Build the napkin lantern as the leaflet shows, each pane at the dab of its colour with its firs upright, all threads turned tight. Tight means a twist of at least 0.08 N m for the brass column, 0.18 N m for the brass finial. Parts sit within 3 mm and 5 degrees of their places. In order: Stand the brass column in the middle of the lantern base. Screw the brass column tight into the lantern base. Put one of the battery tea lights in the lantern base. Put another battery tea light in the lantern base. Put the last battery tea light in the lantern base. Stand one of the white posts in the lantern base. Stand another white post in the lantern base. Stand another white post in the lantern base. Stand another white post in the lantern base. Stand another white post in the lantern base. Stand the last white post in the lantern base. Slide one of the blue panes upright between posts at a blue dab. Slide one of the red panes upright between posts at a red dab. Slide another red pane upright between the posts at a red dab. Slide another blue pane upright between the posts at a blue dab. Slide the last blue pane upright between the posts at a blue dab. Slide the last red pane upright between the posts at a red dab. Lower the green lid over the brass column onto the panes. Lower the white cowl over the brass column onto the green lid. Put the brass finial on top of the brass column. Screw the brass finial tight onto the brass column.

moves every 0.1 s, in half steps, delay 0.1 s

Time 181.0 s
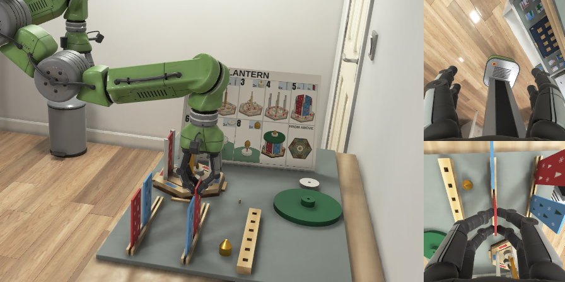C522 R496627505500600500402500518000t518495646i518509646m482509646r482495646e420572515 L399608632500600500565500424126t518574647i518426647m482426647r482574647e330564603

R505448517500496500500
R513448538500490500500
R523456559500486500500
R532468576500482500500
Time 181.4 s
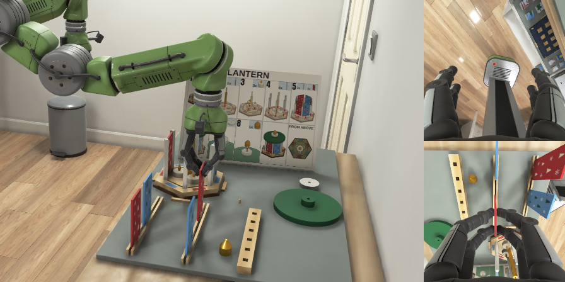C522 R498617511500600500401500514000t518495646i518510646m482509646r482495646e422569516 L399608632500600500565500424126t518574647i518426647m482426647r482574647e330564603

R538476589500478500500
R538484597502476500500
R539490603502474500500
R537494607502472500500
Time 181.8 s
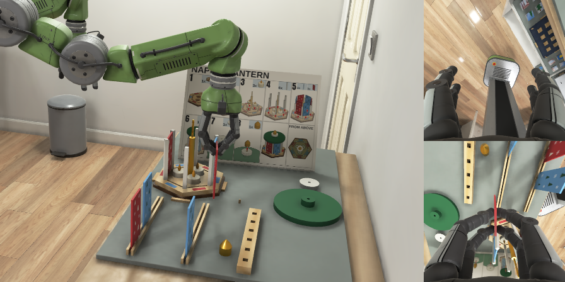C522 R508613533500600500400499494000t518495646i518509646m482509646r482495646e432563525 L399608632500600500565500424126t518574647i518426647m482426647r482574647e330564603

R536496609500470500500
R532500610500470498500
R526504609502468498500
R519506604502466498500
